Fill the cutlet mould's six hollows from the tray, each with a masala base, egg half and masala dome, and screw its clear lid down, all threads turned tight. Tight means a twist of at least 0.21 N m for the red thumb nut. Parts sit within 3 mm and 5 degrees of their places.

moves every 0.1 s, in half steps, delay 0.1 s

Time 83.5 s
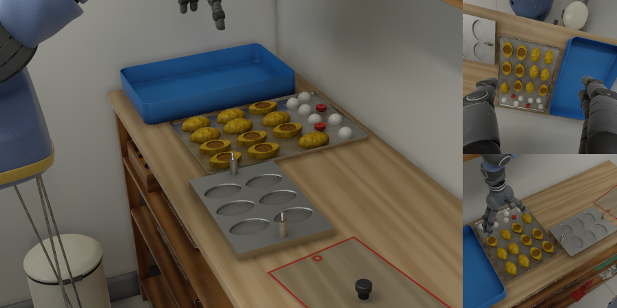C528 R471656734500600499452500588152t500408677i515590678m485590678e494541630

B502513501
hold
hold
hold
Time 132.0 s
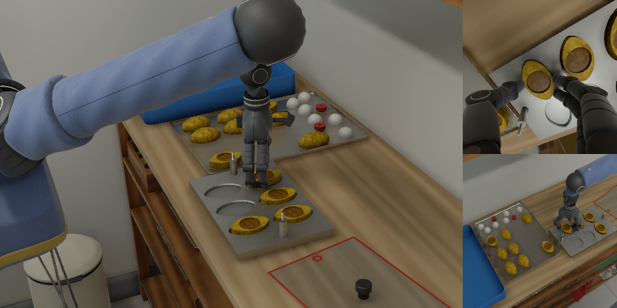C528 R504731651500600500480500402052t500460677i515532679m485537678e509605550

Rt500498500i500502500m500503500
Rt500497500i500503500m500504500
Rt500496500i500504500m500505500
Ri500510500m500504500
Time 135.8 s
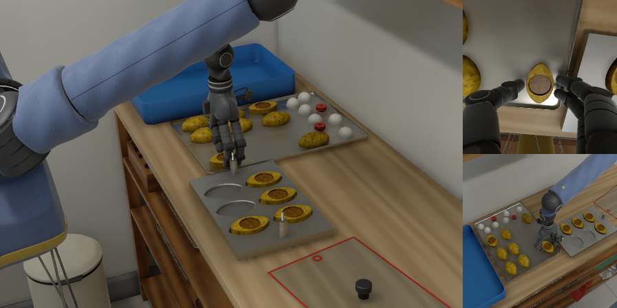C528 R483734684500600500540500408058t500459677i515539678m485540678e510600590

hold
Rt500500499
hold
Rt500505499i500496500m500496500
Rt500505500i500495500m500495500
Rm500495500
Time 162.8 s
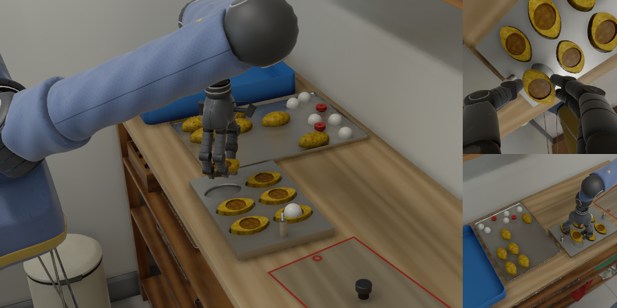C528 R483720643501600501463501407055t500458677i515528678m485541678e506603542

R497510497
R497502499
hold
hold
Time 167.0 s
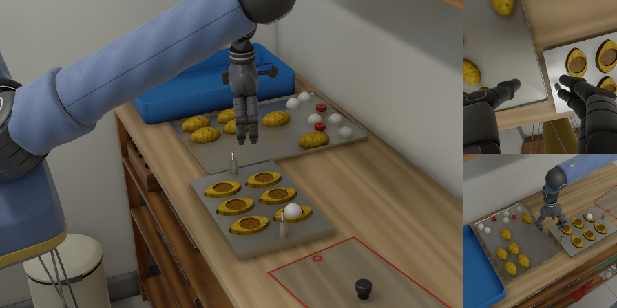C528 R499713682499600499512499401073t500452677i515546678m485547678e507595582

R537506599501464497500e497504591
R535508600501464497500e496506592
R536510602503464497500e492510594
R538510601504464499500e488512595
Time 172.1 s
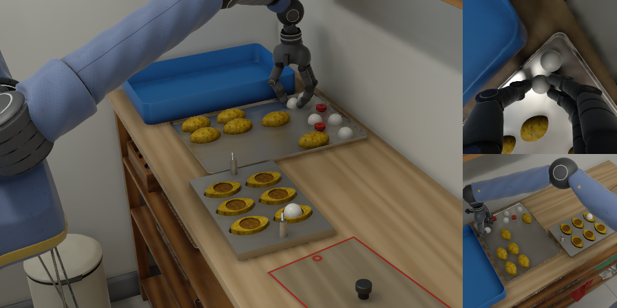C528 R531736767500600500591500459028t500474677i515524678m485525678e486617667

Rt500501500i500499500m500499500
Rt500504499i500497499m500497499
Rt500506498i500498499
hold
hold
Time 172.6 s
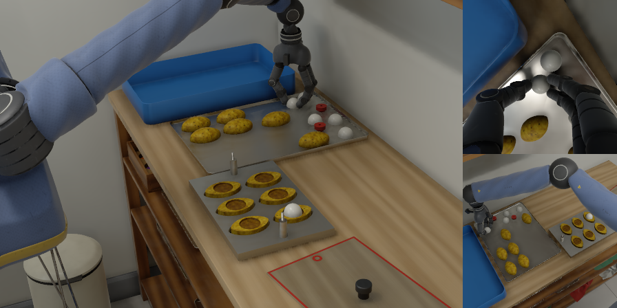C528 R531736767500600500591500459027t500475677i515523679m485524678e486617667

R497490499t500504499i500497499
R497480499
R497462497
R496444491m500497499
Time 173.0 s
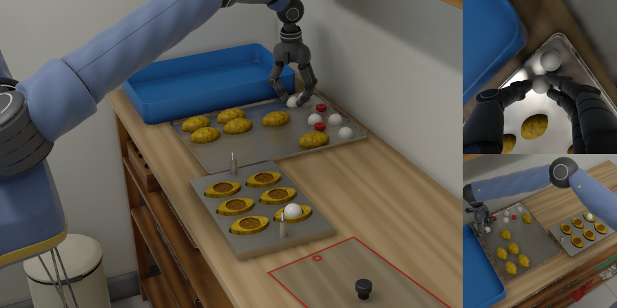C528 R531733767500600500591500459026t500475677i515523679m485524678e485615666

R493440472500502500500
R491452450500504500500
R489470425498506501500i500496499
R487486406498508501500t500505498m500496499
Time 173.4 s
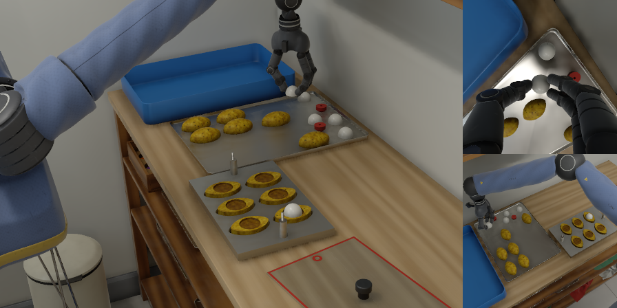C528 R530722758501600500590500457026t500475677i515523678m485524678e489604654

R484494394501508502500
R483496391501508502500
R482496389499510503500t500505499
R481496391498510501500
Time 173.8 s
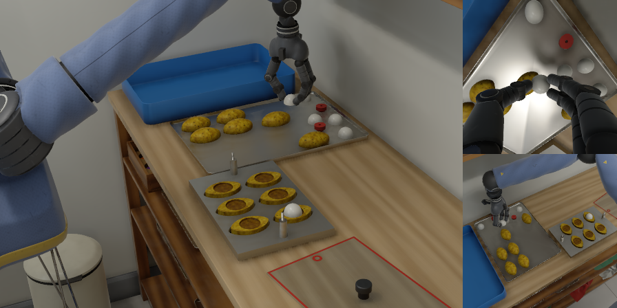C528 R527721735501600501587500451026t500475676i515523678m485524678e499597630

R483496393498510501500
R483496391499510503500
R482498389499508503500
R483496391498508501500
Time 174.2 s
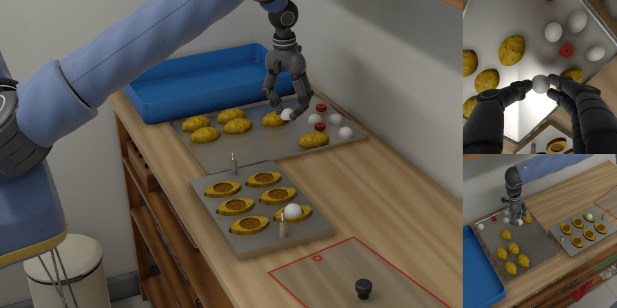C528 R524721714501600501584500446026t500475677i515523678m485524678e503594612

R483496391498510501500e509490404
R483496393498510501500
R483494393499508503500
R484496390497508503500
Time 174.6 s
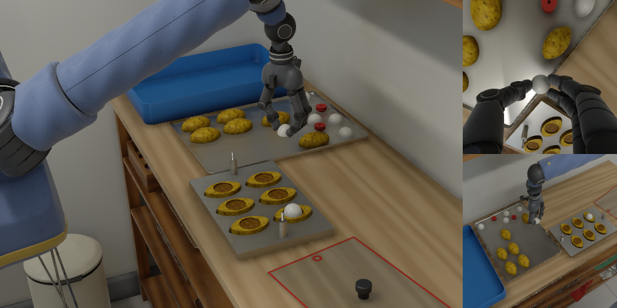C528 R520721687501600501580500439026t500475677i515523678m485524678e506592582

R484496388496510501500
R483496391498510501500e493502400
R483494393498510501500e487504397
R483496391498510501500e484510394
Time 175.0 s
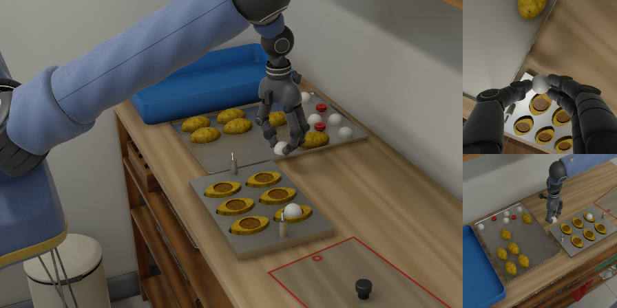C528 R517720662500600501575500434026t500475677i515523678m485524678e504592558

R482496395498508501500e483514397
R484498401498508501500e481516402
R486500415498508501500e487528413
R489504433e497546428
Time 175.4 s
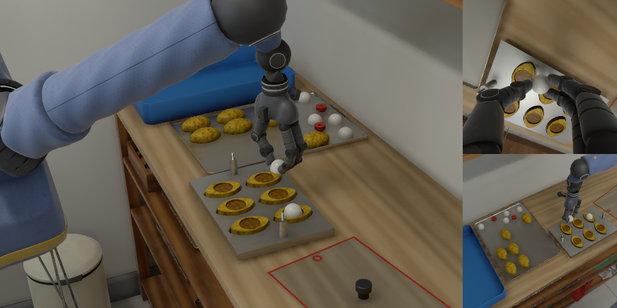C528 R514720640500600501571500429026t500475677i515523678m485524678e500596536

R494508457498502501500e504544451
R497508482498502501500e505526479
R496502495
R496500500
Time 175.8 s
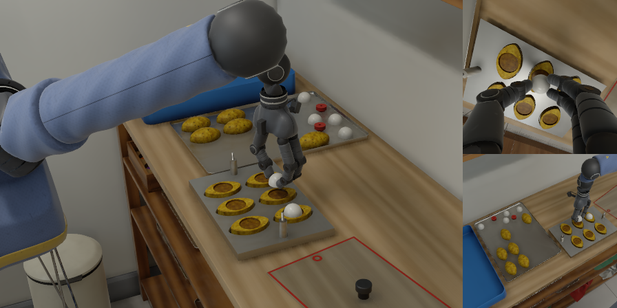C528 R513722632500600501569501428026t500475677i515523678m485524678e500601529

hold
hold
hold
hold
R499504503
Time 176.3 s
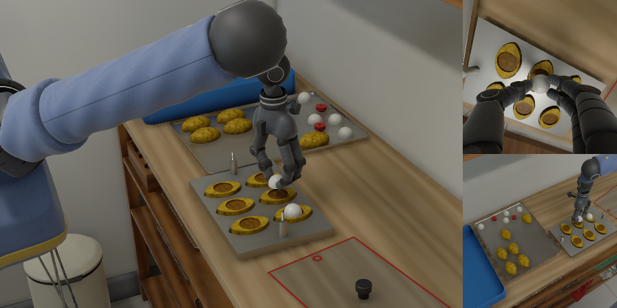C528 R513722632500600500569500428026t500475677i515523678m485524678e500601529

R501514502
R501520502
R498520501
R498516501
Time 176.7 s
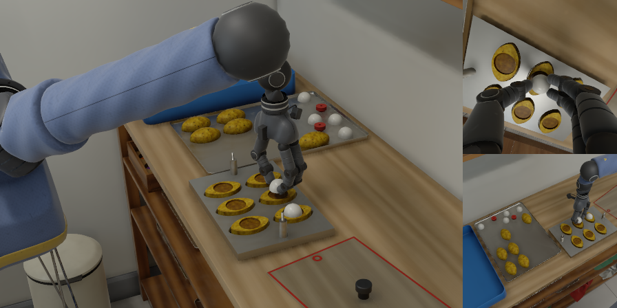C528 R514727632500600500569500428026t500475677i515523678m485524678e501604531

R496512501
R496506501
hold
hold
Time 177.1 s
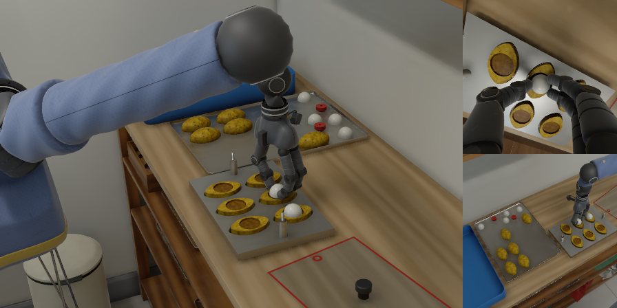C528 R514729632500600500569500428026t500475677i515523678m485524678e502605531

Rt500504499m500497500
Rt500501500i500499500m500499500
Rt500499500i500501500m500501500
Rt500498500i500502500m500502500
Rt500497500i500504500m500504500
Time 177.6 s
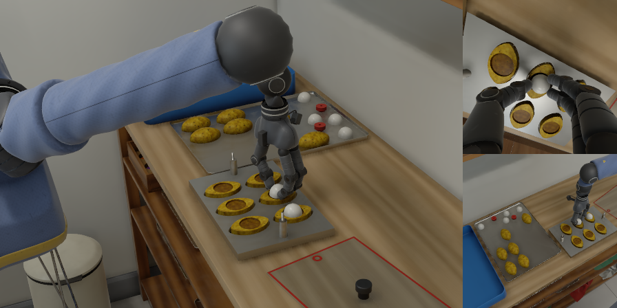C528 R514729632500600500569500428028t500474677i515524679m485525678e502605531

Rt500496500i500506500m500504500
hold
Ri500503500
hold
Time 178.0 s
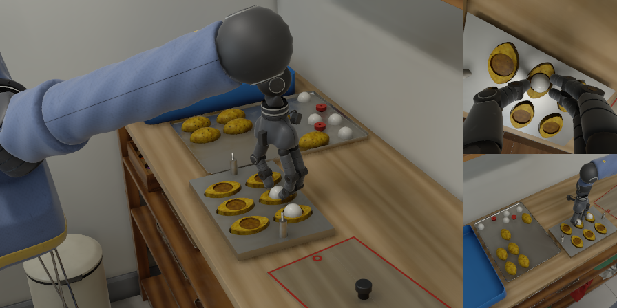C528 R514729632500600500569500428037t500470677i515529679m485529678e502605531

hold
R498496501
R498486501
R498474501
R497458503
R498448512500504500500e488474503
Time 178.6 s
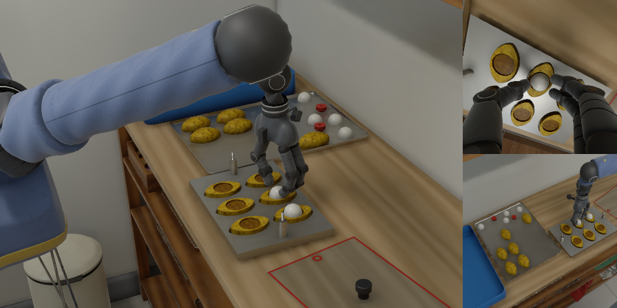C528 R514725632500600500569500428037t500470677i515529679m485529678e501603530

R502456532500510500500
R507474555500514500500
R515490580500522500500
R517498597500528500500
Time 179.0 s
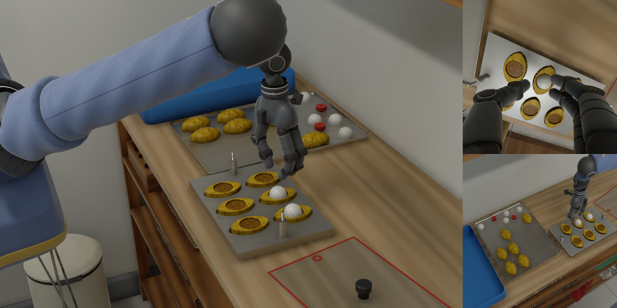C528 R515718641500600500563500422037t500470677i515529679m485529678e502598541

R516500606499530498500e527494606
R515500608499532498500e523496607
R516500610502532499500e520504604
R517502609502532499500
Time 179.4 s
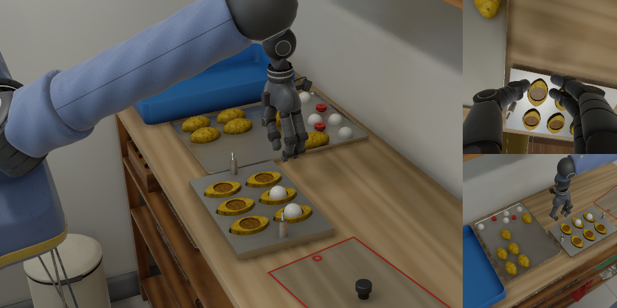C528 R519718661500600499545499411037t500470677i515529679m485529678e506596559

R519502609502530499500
R518500611502530499500
R517500609501532497500
R517500607501532497500
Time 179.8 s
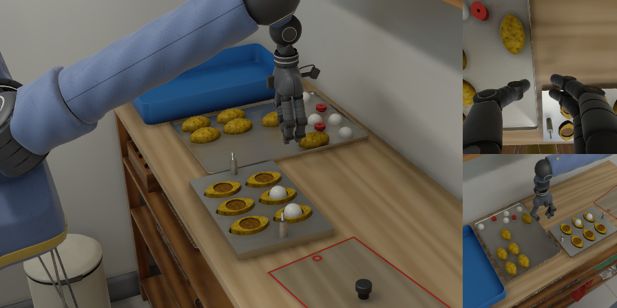C528 R524719688499600499520499402037t500470677i515529679m485529678e509599588

R517500609502532499500e499520601
R519500609502530499500e493520602
R517500607501530497500
R517502609501532497500
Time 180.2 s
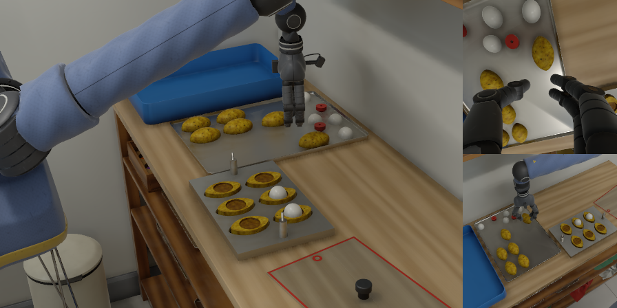C528 R528720709499600499499499400037t500470677i515529679m485529678e508602606

R517500609501532497500
R519500607501532497500
R519500607501530497500
R517500609501530497500
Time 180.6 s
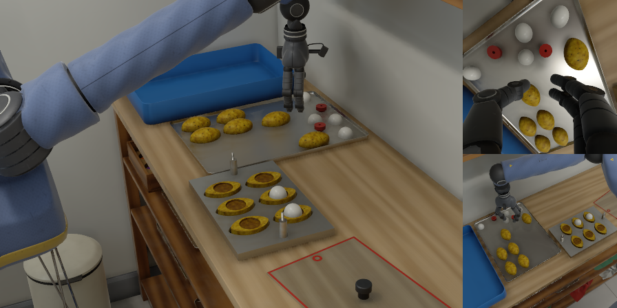C528 R532721736499600499472499404037t500470677i515529679m485529678e502611636

R517502609501532497500
R519502607501532497500
R518502594501528497500
R515502582500522496500
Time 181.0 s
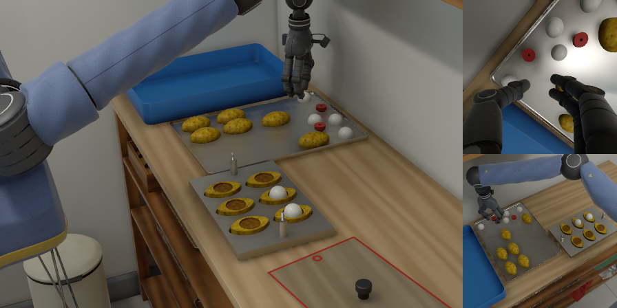C528 R537722760499600499450499413037t500470677i515529679m485529678e490621663

R513506570500518496500e424554607
R508512557501514497500e425556599
R505508539501510497500e444548570
R502506521e468530539
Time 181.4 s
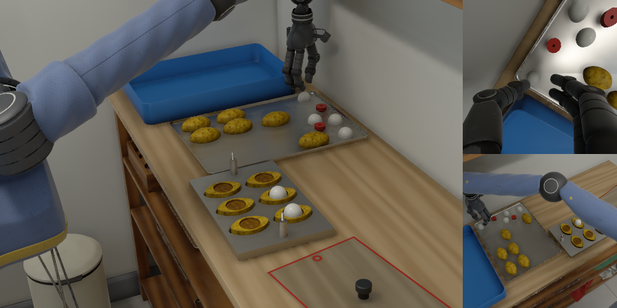C528 R539724774499600499439499421037t500470677i515529679m485529678e475631683

R501502504e490512513
R499500498e496508506
R499500496e499508503
hold
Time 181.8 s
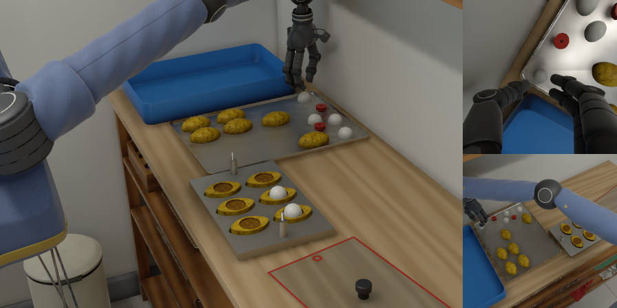C528 R540725776500600500438499421037t500470677i515529679m485529678e474631684

hold
hold
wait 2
R496498495
R495498493
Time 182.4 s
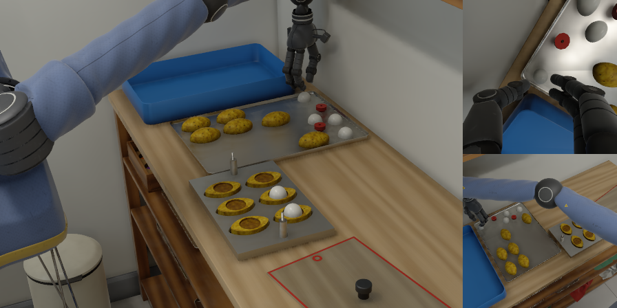C528 R540725776500600500438500421037t500470677i515529679m485529678e475630683

hold
hold
hold
R497506497500504500500
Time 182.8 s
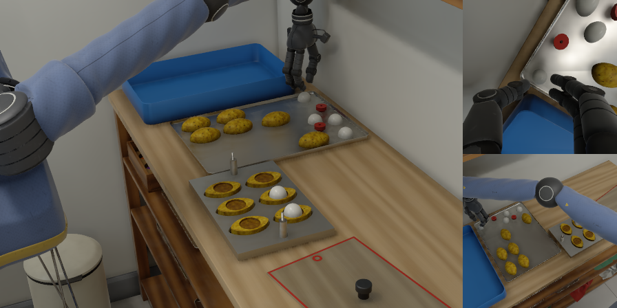C528 R540725776500600500438500421037t500470677i515529679m485529678e475630682

R497514497500510500500
R498526494500514500500
R498534494500514500500
R498532494502510499500
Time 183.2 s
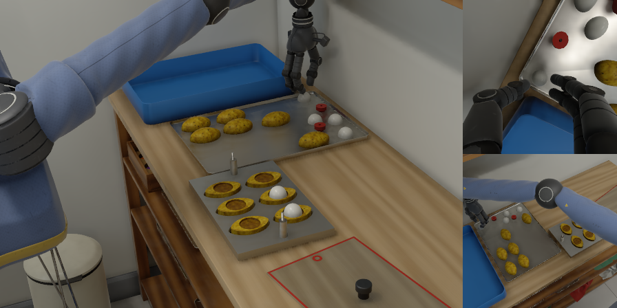C528 R540730775500600500432499426037t500470677i515529679m485529678e477633682

R497524497
R497516497
R496514500
hold
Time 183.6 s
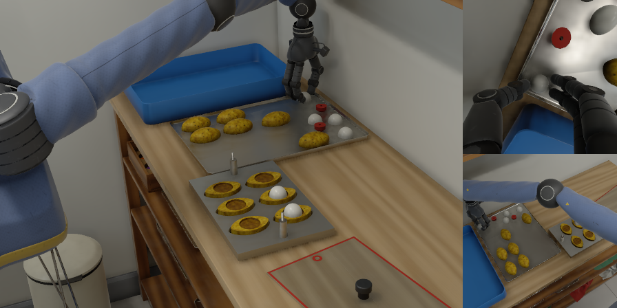C528 R540735775500600500430500428037t500470677i515529679m485529678e479635681

R495500498
Ri500500499
hold
Rt500505500i500495500m500495500
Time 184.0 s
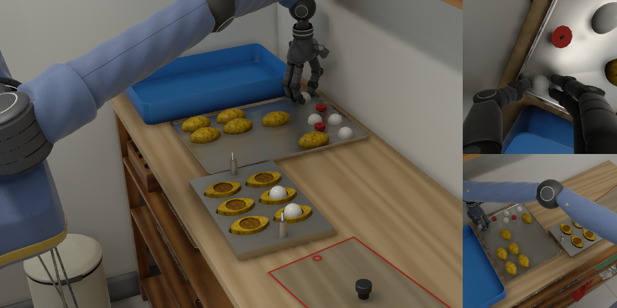C528 R540736775500600500430500428036t500470677i515529678m485529678e479635681

Rt500506500i500496500
Rt500506500m500495500
Rt500503500i500495500m500494500
Rt500500499m500499499
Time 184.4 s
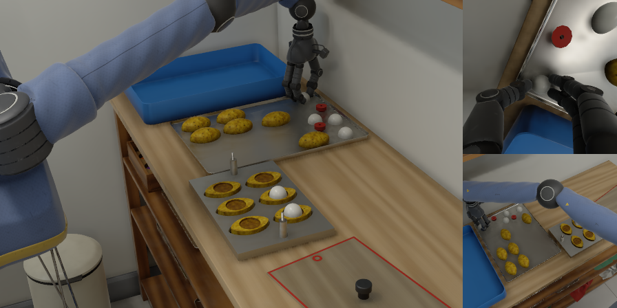C528 R540736775500600500430500428029t500474677i515525678m485526679e479635681

Rt500500499i500495500
Rt500504499i500500499m500497499
Rt500507498i500499499m500495499
Rm500496500
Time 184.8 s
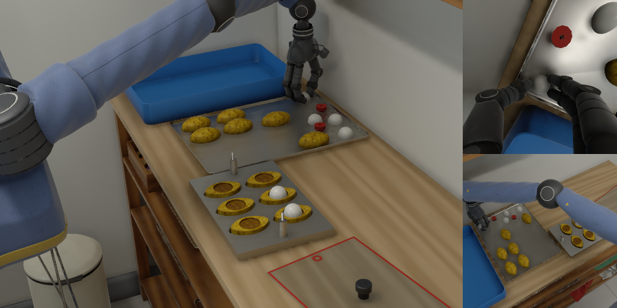C528 R540736775500600500430500428027t500475677i515523678m485525678e479635681

Rt500505499
R497494497
R497486497m500496499
R497476497
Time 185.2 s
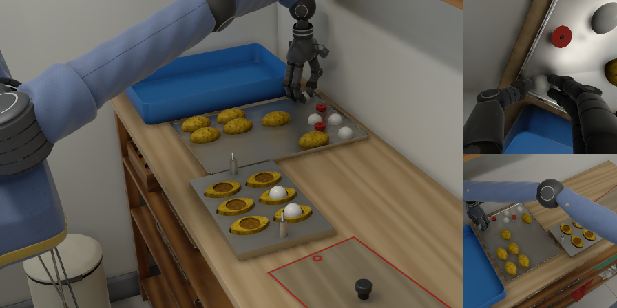C528 R540735775500600500430500428026t500475677i515523678m485526679e479635680

R494456491
R493442483e496466495
R490442463500496500500e518438463
R483454442498490501500t500505499i500497500m500495499e535430432
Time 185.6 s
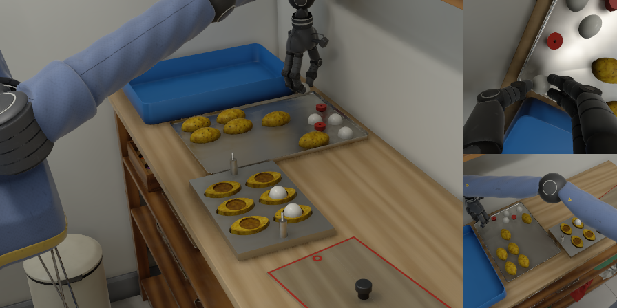C528 R539724771500600500431500428026t500475677i515523678m485525679e481624675

R477468421500488500500
R474482412500486500500t500506498i500497499m500494498
R472486403501482502500
R469486400499482503500
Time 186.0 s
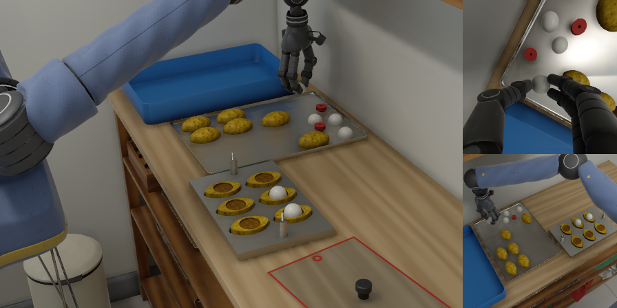C528 R534719753501600501440501420026t500476677i515523678m485525679e494609650

R468486399499482503500
R468486399499482503500
R468488397499480503500
R468488399498480501500e528484403
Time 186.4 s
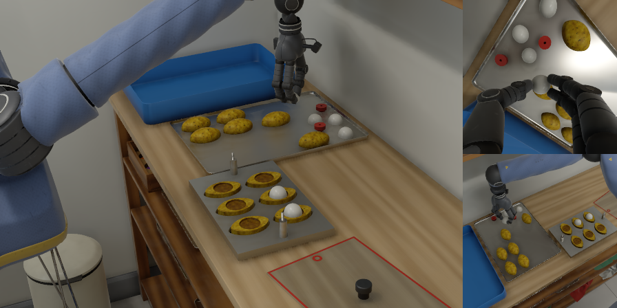C528 R528717730501600501451501413026t500476677i515523678m485525678e502601626

R470488398498482501500
R470486398497482503500
R470486398497482503500
R470486398498482501500
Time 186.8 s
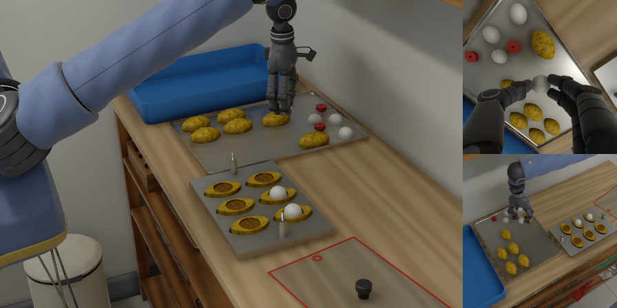C528 R522714708501600501464501407026t500476677i515523678m485525678e506596603

R470490398498482501500
R469490400499482503500e500488408
R468494399499482503500
R469494396498480501500
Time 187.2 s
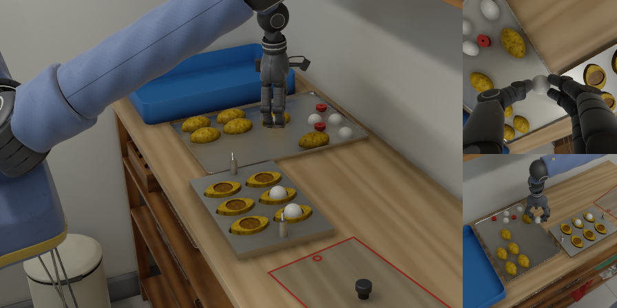C528 R515713685500600501477501403026t500476677i515523678m485525678e506593580

R471498395498480501500
R471500400496482501500e492500409
R471510406496484501500e491504418
R472522414498486501500
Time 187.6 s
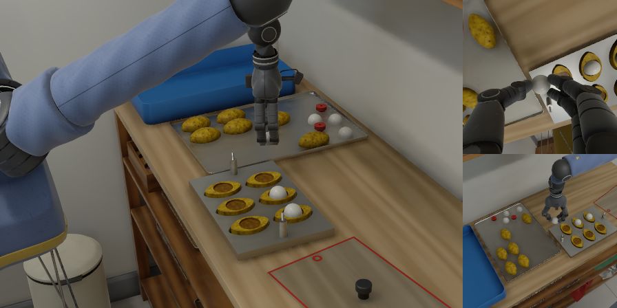C528 R509714663501600501491501400026t500476677i515523678m485525678e504593559

R480532433498490501500
R487534456
R491526478498498501500
R494514491
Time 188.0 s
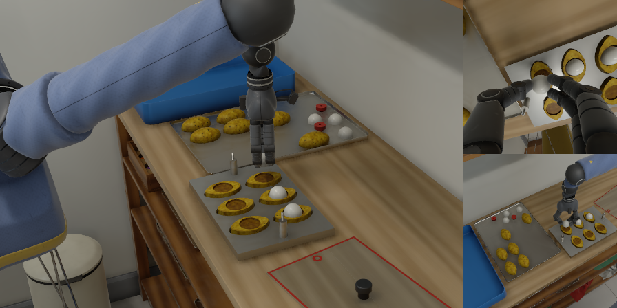C528 R506721652500600500496500400026t500476677i515523678m485525678e505597550

R497504497
hold
R497498499
hold
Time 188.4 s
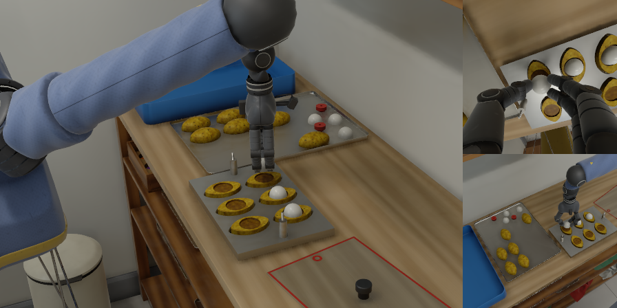C528 R506722651500600500496500400026t500476677i515523678m485525678e505598549

hold
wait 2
R497498503
R498496505
R498496505
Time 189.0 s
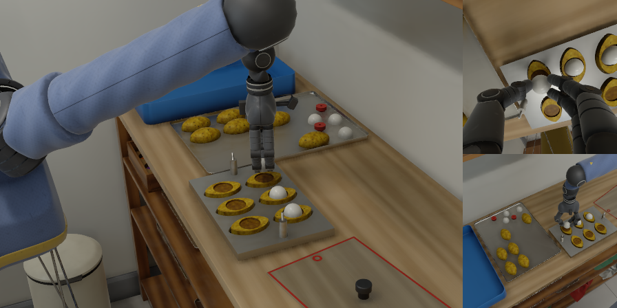C528 R506722652500600500496500400026t500476677i515523678m485525678e505598550

hold
hold
hold
R498506501
R498514501
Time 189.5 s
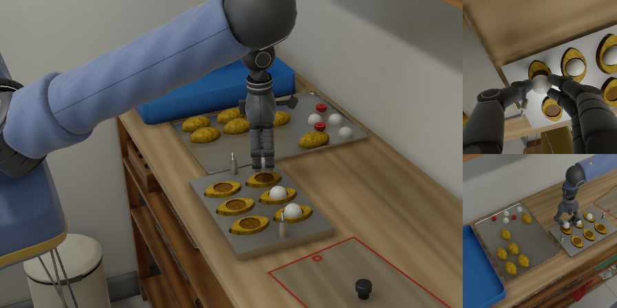C528 R506722652500600500496500400026t500476677i515523678m485525678e505598550

R500520500
R498520501e506510504
R498518501
R497512503
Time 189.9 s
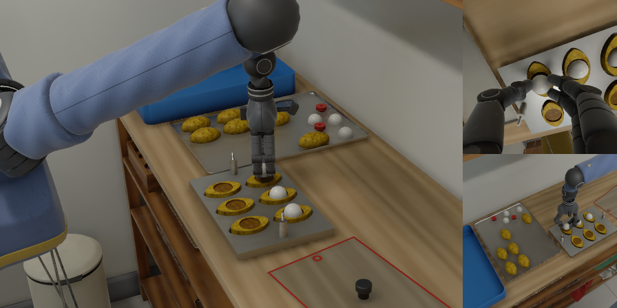C528 R507727652500600500496500400026t500476677i515523678m485525678e507600551

R498506501
hold
hold
hold
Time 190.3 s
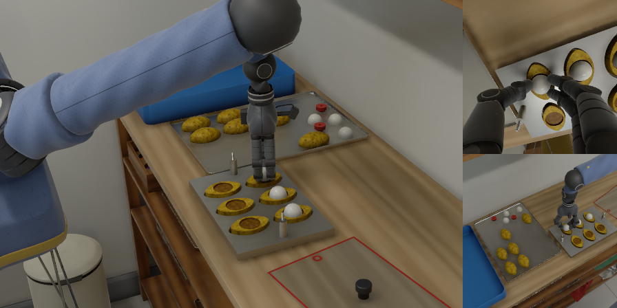C528 R507729652500600500496500400026t500476677i515523678m485525678e507601552

Rt500502499i500499499m500497499
Rt500501500i500499500m500499500
Rt500499500i500502500m500502500
Rt500497500i500503500m500503500
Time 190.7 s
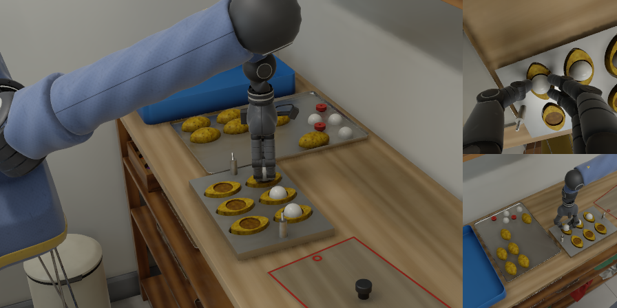C528 R507729652500600500496500400027t500475677i515523678m485526679e507601552

Rt500496500i500505500m500504500
Rt500495500
Rm500501500
hold
